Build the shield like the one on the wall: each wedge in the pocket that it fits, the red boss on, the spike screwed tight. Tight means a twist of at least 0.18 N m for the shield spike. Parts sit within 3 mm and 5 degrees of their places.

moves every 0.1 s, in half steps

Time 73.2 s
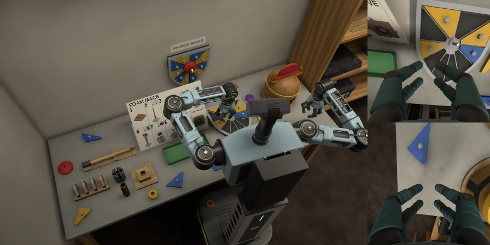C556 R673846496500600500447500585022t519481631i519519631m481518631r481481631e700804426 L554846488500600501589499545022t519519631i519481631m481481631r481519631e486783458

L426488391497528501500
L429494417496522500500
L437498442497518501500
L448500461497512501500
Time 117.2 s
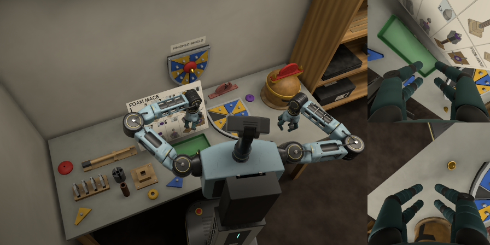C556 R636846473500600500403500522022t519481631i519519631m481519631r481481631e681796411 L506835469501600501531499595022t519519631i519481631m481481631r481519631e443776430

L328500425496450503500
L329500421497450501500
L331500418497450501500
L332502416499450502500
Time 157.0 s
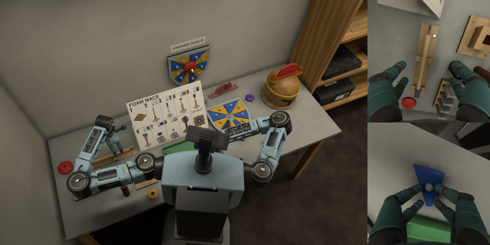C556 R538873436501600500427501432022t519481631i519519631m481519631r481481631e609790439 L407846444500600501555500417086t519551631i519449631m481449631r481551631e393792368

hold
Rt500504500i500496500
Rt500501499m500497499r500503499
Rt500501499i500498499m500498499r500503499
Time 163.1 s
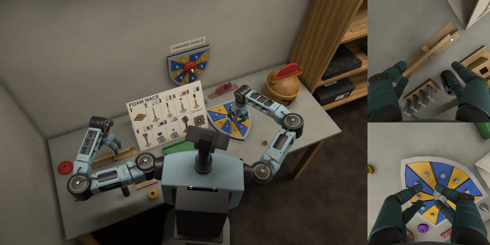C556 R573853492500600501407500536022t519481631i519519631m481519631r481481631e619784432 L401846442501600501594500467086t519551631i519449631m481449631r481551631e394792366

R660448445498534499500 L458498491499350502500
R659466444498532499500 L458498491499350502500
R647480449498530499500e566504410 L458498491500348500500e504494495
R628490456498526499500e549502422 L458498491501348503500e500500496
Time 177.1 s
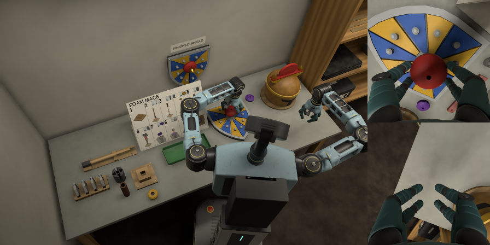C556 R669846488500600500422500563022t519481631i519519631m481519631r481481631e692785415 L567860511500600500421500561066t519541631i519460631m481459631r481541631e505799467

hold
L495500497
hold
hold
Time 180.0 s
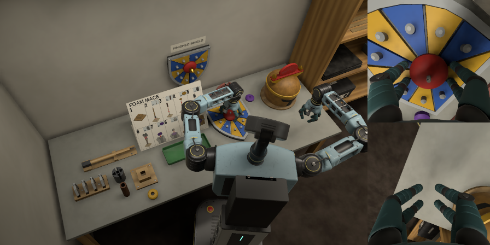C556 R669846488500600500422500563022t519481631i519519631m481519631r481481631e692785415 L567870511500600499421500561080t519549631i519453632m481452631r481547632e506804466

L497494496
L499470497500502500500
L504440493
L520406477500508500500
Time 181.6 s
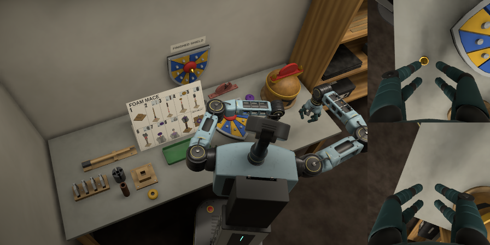C556 R669846488500600500422500563022t519481631i519519631m481519631r481481631e691785416 L612856467499600500449500586025t519520631i519479631m481479631r481520631e536798463

L510554485i500503499m500503499r500497499
L503538495t500498500i500503500m500503500r500497500
L499524497i500501500m500501500r500499500
L498512499i500502500m500501500r500499500
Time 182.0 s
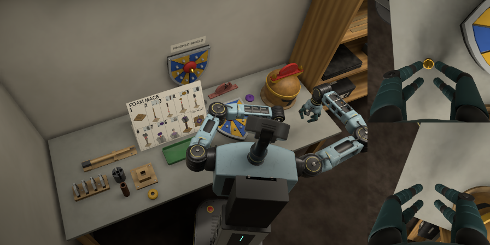C556 R669846488500600500422500563022t519481631i519519631m481519631r481481631e691785416 L613864466499600500451500587020t519518631i519482630m481482630r481517630e537801462

Lt500501500i500499501m500499501r500502501
L496502498500502500500
hold
hold
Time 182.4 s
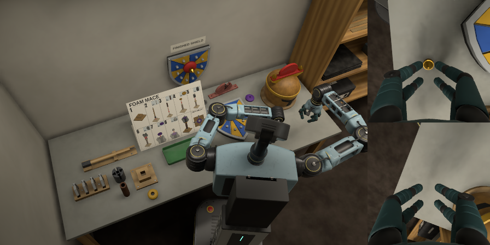C556 R669846488500600500422500563022t519481631i519519631m481519631r481481631e691785415 L613864466499600499452500588022t519519631i519481631m481481631r481519631e537802462

hold
L501508498
L501520498501498498500
L502534496
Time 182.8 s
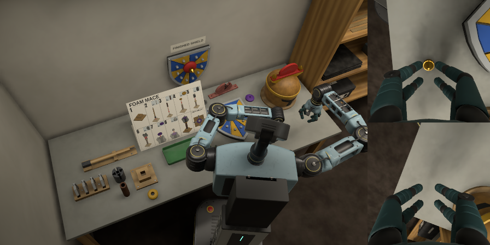C556 R669846488500600500422500563022t519481631i519519631m481519631r481481631e691785415 L614866466500600499452500587022t519519631i519481631m481481631r481519631e538802461

L501542498
L501544498
L499540497
L499532497
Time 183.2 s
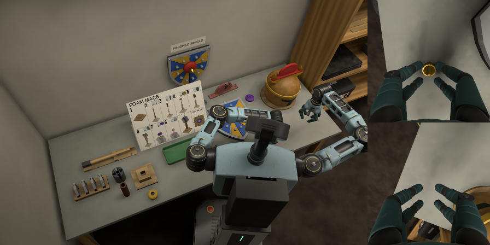C556 R669846488500600500422500563022t519481631i519519631m481519631r481481631e691785415 L614873466500600500451500587022t519519631i519481631m481481631r481519631e538805460

L498522499
L498512499
hold
hold
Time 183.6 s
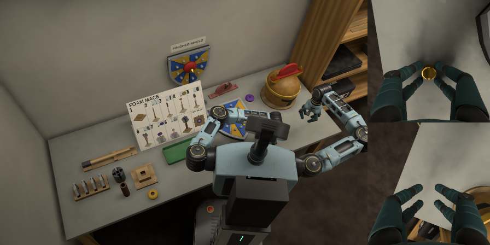C556 R669846488500600500422500563022t519481631i519519631m481519631r481481631e691785415 L614875466500600500451500587022t519519631i519481631m481481631r481519631e539807460

Lt500495500i500506500m500505500r500495500
hold
Li500506500m500505500r500494500
Lt500495500i500506500m500505500r500494500
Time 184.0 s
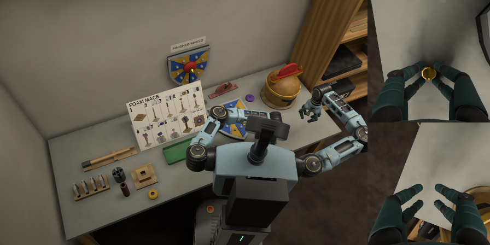C556 R669846488500600500422500563022t519481631i519519631m481519631r481481631e691785415 L614875466500600500451500587011t519514631i519487631m481486631r481514631e539807460

Li500506500m500505500r500495500
Lt500495500i500506500m500505500r500494500
Lt500495500i500506500m500505500r500494500
Lt500501500i500501499m500505500r500499500
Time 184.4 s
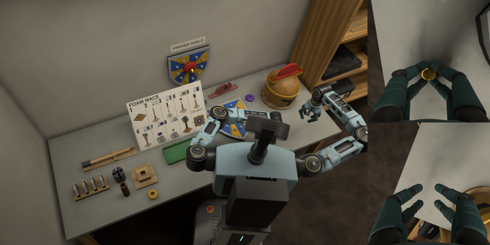C556 R669846488500600500422500563022t519481631i519519631m481519631r481481631e691785415 L614875466500600500451500587003t519510631i519491632m481490631r481509632e539807460

Lt500499499i500504498m500502499r500498499
Lt500496498i500508496m500506497r500493497
Li500506498m500504498r500494498
Li500505498m500504498r500495498
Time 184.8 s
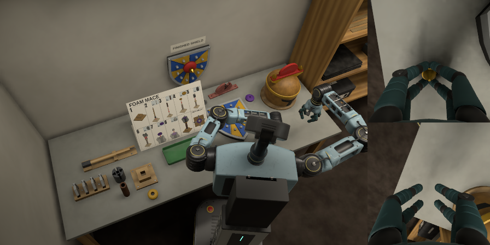C556 R669846488500600500422500563022t519481631i519519631m481519631r481481631e691785415 L614875466500600500451500587000t519508630i519494630m481493631r481507631e539807460

hold
Li500504498
hold
hold
L496474498i500505498r500495498
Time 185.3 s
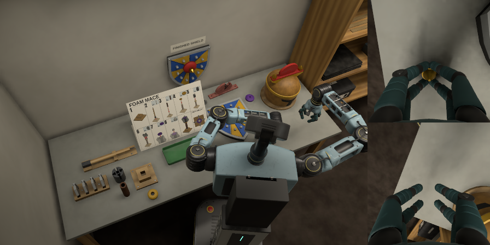C556 R669846488500600500422500563022t519481631i519519631m481519631r481481631e691785415 L614875466500600500451500587000t519508630i519494630m481493630r481507631e539807460

L496446500501498498500
L488406507501490498500m500504498
L477380520500478500500
L452374543500456500500
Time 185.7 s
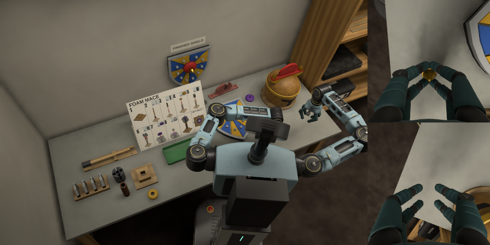C556 R669846488500600500422500563022t519481631i519519631m481519631r481481631e691785415 L613867466501600500449500586000t519508630i519495630m481493630r481507631e536802462

L429384568500436500500
L404414591500420500500
L387444608499414502500
L379472617499410502500
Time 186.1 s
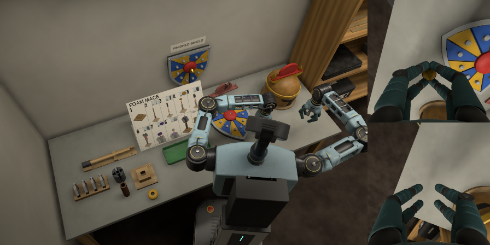C556 R669846488500600500422500563022t519481631i519519631m481519631r481481631e691785415 L603850477501600501424500565000t519508630i519495630m481493630r481507631e524795466

L376488617499412502500
L379498617500412500500
L382506614500416500500
L393516601500424500500
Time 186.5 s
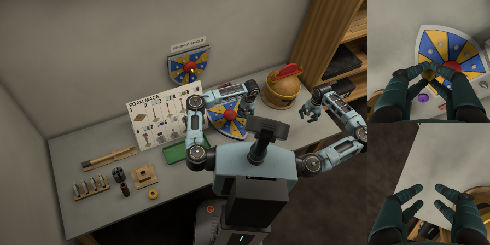C556 R669846488500600500422500563022t519481631i519519631m481519631r481481631e692785415 L581848498501600500401501516000t519508630i519495630m481493630r481507631e510794467

L407524586502434501500
L431536564502448501500
L451544545502462501500
L470544525502476501500
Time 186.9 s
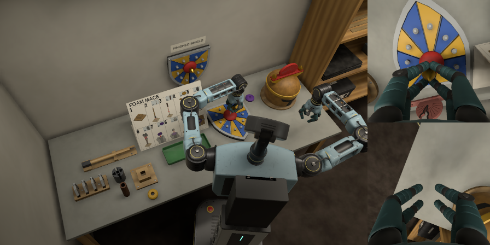C556 R669846488500600500422500563022t519481631i519519631m481519631r481481631e692785415 L569853510500600500401500484000t519508630i519495630m481493630r481507631e505796467

L486538511502486501500
L493528501
L496518498
hold
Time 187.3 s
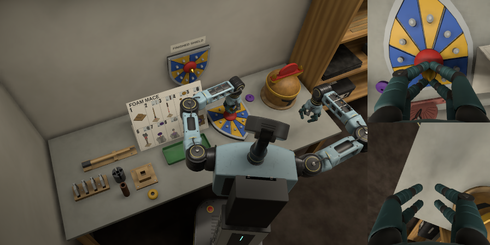C556 R669846488500600500422500563022t519481631i519519631m481519631r481481631e692785415 L567858511500600500402500478000t519508630i519495630m481493630r481507631e504799467

L498504499
hold
hold
hold
L497502496
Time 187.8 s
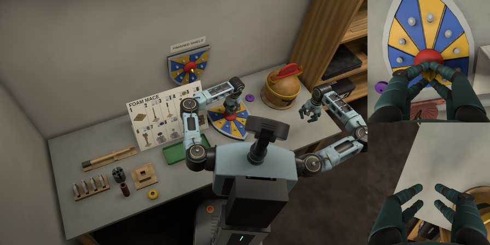C556 R669846488500600500422500563022t519481631i519519631m481519631r481481631e692785415 L567859511500600501402500478000t519508630i519495630m481493630r481507631e504799467

L497506496
L497510496
L499512497
L499514497
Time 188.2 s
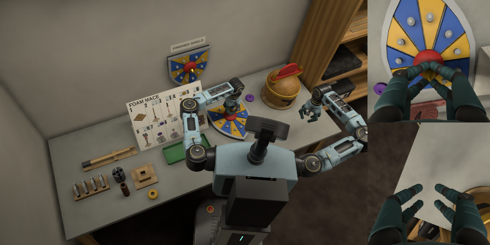C556 R669846488500600500422500563022t519481631i519519631m481519631r481481631e692785415 L567861511500600501402500478000t519508630i519495630m481493630r481507631e504800467

L499514497
L499512497
L498510499
hold
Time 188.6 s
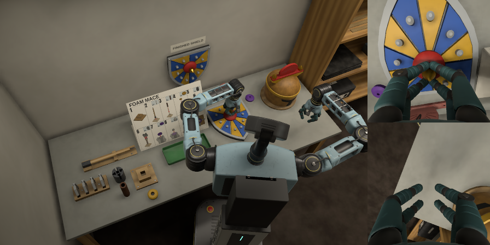C556 R669846488500600500422500563022t519481631i519519631m481519631r481481631e692785415 L567863511500600501402500478000t519508630i519495630m481493630r481507631e505801467

hold
L497500496
hold
hold
hold
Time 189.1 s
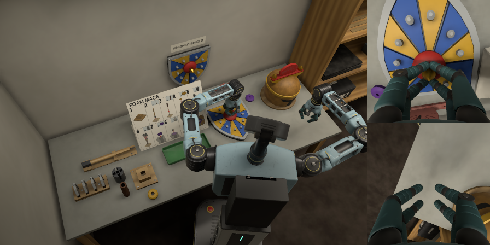C556 R669846488500600500422500563022t519481631i519519631m481519631r481481631e692785415 L567864511500600501402500478000t519508630i519495630m481493630r481507631e504801467

L499500497500546500500
L499500497500592500500
L499500497500630500500
L498500499500646500500
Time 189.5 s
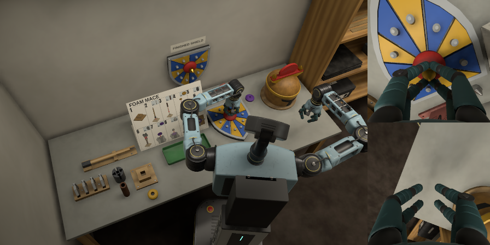C556 R669846488500600500422500563022t519481631i519519631m481519631r481481631e692785415 L567864511500600500403500524000t519508630i519495630m481494630r481507631e505801467

L498502499500650500500
L498502499500652500500
L498502499500652500500
L498502499500652500500
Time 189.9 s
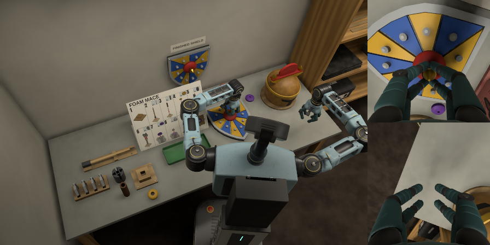C556 R669846488500600500422500563022t519481631i519519631m481519631r481481631e692785415 L567864511500600500451500587000t519508630i519494631m481494630r481507631e505801467

L498500499500652500500
L498500499500652500500
L498500499500652500500
L498500499501652498500
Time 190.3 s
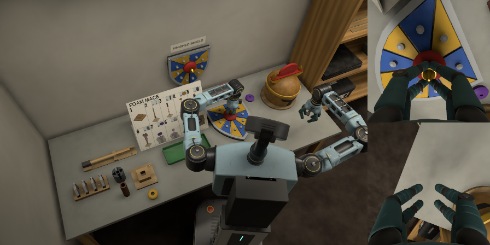C556 R669846488500600500422500563022t519481631i519519631m481519631r481481631e691785415 L567864511500600499521501598000t519508630i519494631m481493630r481506631e505800467

L498500499501652498500
L499500497501652498500
L499500497500652500500
L501500498500652500500
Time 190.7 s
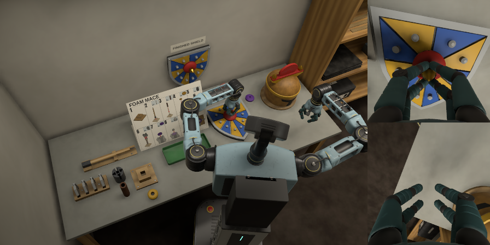C556 R669846488500600500422500563022t519481631i519519631m481519631r481481631e692785415 L567864511500600499591500542000t519508630i519494631m481493630r481506631e505800467

L501500498500652500500
L499500497501654498500
L498500499501652498500
L498500499501652498500
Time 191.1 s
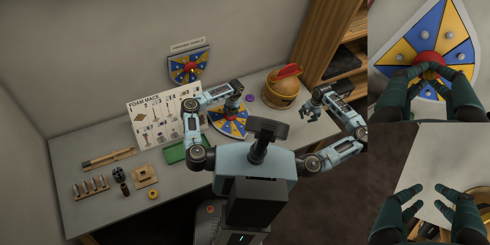C556 R669846488500600500422500563022t519481631i519519631m481519631r481481631e692785415 L567864511500600500593500462000t519508630i519494631m481493630r481506631e505800467

L499500497500652500500
L499500497500652500500
L499502497500652500500
L499500497500652500500
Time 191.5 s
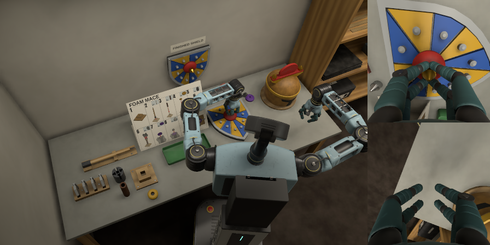C556 R669846488500600500422500563022t519481631i519519631m481519631r481481631e692785415 L567864511499600500545500411000t519508630i519494631m481493630r481506631e505800467

L497500496500652500500
L497500496500652500500
L496500498500652500500
L496500498500646500500
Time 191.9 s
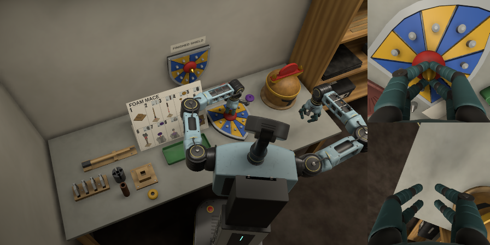C556 R669846488500600500422500563022t519481631i519519631m481519631r481481631e692785415 L567864511500600500455500410000t519508630i519494631m481493630r481506631e505799467

L496500498500608500500
hold
hold
hold
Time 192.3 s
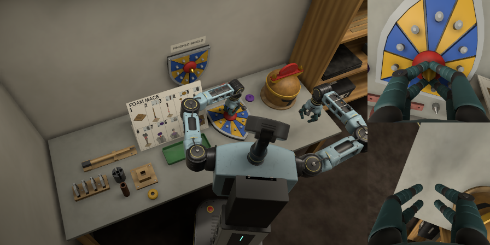C556 R669846488500600500422500563022t519481631i519519631m481519631r481481631e692785415 L567864511500600500426500432000t519508630i519494631m481493630r481506631e505799467

hold
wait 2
Lt500501500i500501499m500500499r500499499
Lt500506501i500494500m500494501r500506500
Lt500510501i500489500m500490501r500511500
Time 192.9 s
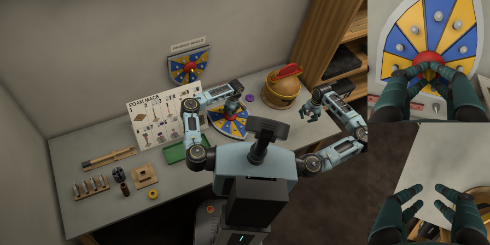C556 R669846488500600500422500563022t519481631i519519631m481519631r481481631e692785415 L567864511500600500426500433004t519511631i519491630m481491630r481509631e505799467

L498500499t500509501i500488501m500489501r500511501
Lt500505500i500490500
Li500496500m500497500r500503500
hold
